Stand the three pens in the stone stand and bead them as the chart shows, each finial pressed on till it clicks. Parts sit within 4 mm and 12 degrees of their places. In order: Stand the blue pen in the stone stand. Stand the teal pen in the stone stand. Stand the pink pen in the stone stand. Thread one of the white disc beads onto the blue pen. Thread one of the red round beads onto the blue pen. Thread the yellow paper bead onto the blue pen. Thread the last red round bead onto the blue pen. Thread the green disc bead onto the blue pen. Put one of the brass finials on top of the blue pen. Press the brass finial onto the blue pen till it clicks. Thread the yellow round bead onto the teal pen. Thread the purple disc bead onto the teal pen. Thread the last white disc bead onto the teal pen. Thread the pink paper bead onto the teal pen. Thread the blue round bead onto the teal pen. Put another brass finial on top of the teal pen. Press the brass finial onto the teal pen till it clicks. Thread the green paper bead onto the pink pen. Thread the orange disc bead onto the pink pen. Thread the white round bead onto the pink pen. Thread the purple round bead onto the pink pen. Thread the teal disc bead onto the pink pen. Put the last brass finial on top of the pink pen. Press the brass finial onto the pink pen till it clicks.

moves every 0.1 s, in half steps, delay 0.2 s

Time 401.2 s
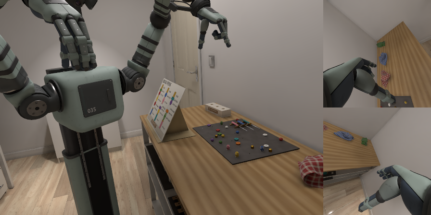C516 R468502342500600501570501429080t513490603i518589604m503590605r489590602e392470382 L545501420499600500430499571061t513511603i513411604m505463566r491467559e506470496

L512522527505494498500t500493501i500507501r500499498
L524538545507488499500t500490501i500510501
L534554566510482498500t500489500i500510500
L541562575512480497500t500489500i500510500
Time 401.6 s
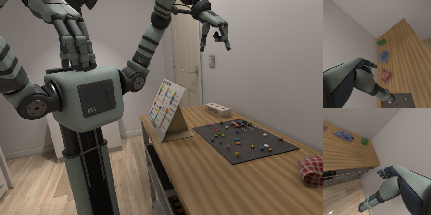C516 R468502341500600501570501429080t513490603i518589604m503590605r489590602e392470382 L547504423500600503428498569053t513506604i513417605m505463563r491466556e507470498

L540564577513480495500t500489500i500510500e509510535
L538564576515480496500t500489500i500510500
L539564574515480496500t500489500i500510500
L539564574513478495500t500490500i500511500
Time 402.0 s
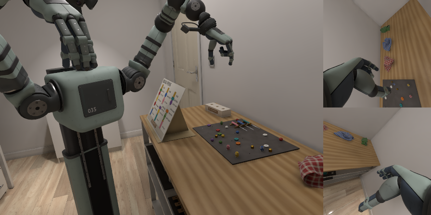C516 R469502342500600501570501429080t513490603i518589604m503590605r489590602e392470382 L556518439502599512418494557033t513492605i513430605m505464563r491466556e510473507

L541566575513478495500t500492500i500507500e509512519
L540564577515480496500t500498500
L538564576515480496500t500497500i500503500
L539564574513480495500t500496499i500505499e510512507
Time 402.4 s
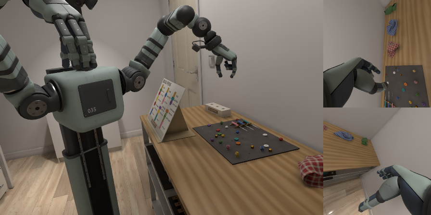C516 R469502342500600501570501429080t513490603i518589604m503590605r489590602e392470382 L565532456502597523410492543016t513481605i513441605m505464563r491466556e513476512

L541564575512480497500t501482495i502518495m500500498r500500498e510510502
L541564575513480495500t499498500i499501500m501500500r501500500e520518500
L541566575513478495500t501491498i501508498m500500499r500500499e529526500
L539564574515480496500t499507502i498492502m500500501r500500501e529530498
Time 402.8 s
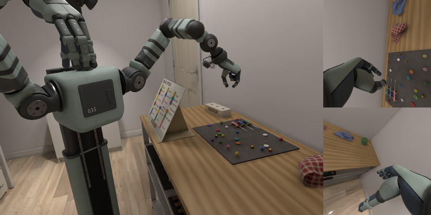C516 R468502342500600501570501429080t513490603i518589604m503590605r489590602e392470382 L574546472500594533404490528000t513471602i514452603m505464562r491466555e515479515

L540564577515480496500
L541564575513480495500
L541564575513480495500
L538564576513480495500
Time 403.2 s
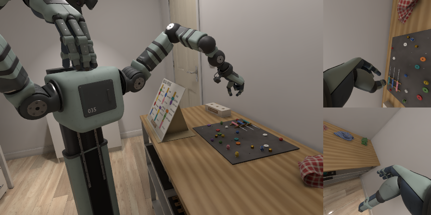C516 R469502342500600501570501429080t513490603i518589604m503590605r489590602e392471382 L584561488497590542401491512008t512475604i513446605m505464562r492466556e521485515

L539564574513480495500
L541564575513480495500
L541564575515480496500
L539564574516480494500e537562475
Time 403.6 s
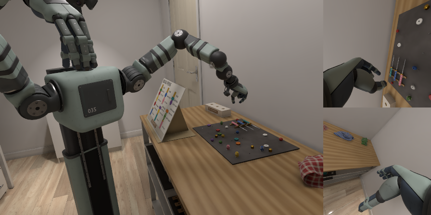C516 R469502342500600500570501429080t513490603i518589604m503590605r489590602e392470382 L593575505492586550400493496010t512477604i513445605m505464563r492466556e528493513

L540564572514480493500e537572477
L534566566511482494500
L526568551508486497500
L515558531505492498500
